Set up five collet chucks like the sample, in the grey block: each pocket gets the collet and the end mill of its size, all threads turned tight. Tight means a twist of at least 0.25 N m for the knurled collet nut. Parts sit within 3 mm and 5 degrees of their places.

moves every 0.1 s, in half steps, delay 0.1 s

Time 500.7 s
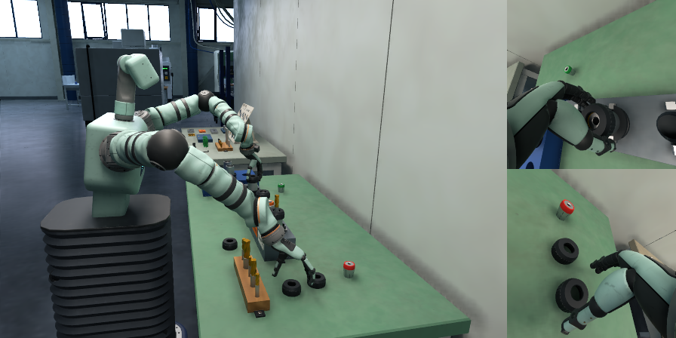C515 R526635463500600500594500467081t513490603i520588605m505589605e451545445 L498611611485597480443475422060t513497605i520424606m505425606e444535654

R498512504t500505501i500498500m500499500 L496498503500502500500t500499500m500502500
R497530505t500511501i500493501m500493500 L498498504500504500500t500494500i500506500m500507500
R497532505t500515501i500489500m500488500 L499498502500506500500t500489500i500511500m500510500
R499522502t500512500m500488500 L497498501500510500500m500505500
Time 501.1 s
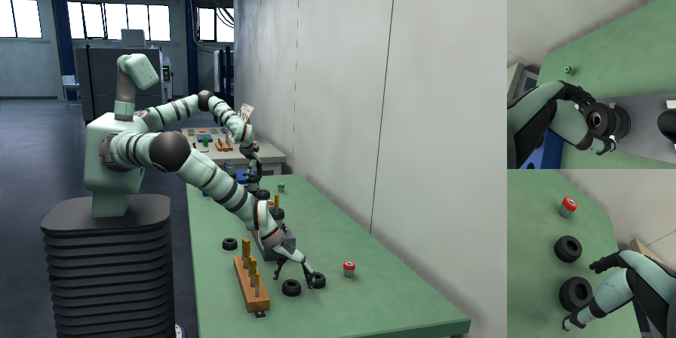C515 R526639463500600500594500467078t513495604i520583606m505587605e452546446 L498611611485597480442475423057t513496605i520426606m505427606e444535654

R497508501t500511500i500496498m500488500 L498498499500534500500t500502500i500504500
Rt500506500i500494499m500488500 L498496499500562500500t500494500i500503500m500505499
R496496503t500506500i500489500m500489500 L498498499497586501500t501477496i499511498m500513496
Rt500510499i500497500m500499499 L499498497497602501500t502462489i498518496m500519494
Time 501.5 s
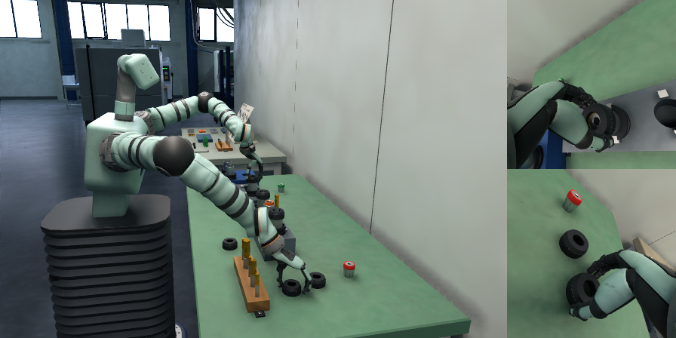C515 R526642463500600500594500467052t513508605i520574605m505571605e454548446 L498611611480597485423475441048t513492605i520432606m505432606e442537658

Rt501524496i499493500m500494498 L497498496498610499500t503459486i498521495m500520493
R497492501t503537489i499487499m500486496 L497498496498612499500t502459485i498522495m500522493
R497476501t503537487i499482497m499482495 L497498496500610500500t502461487i498521495m500521493
R499454502t504538485i498477495m499477493 L496498498500610500500t501466490i499518496m500518495
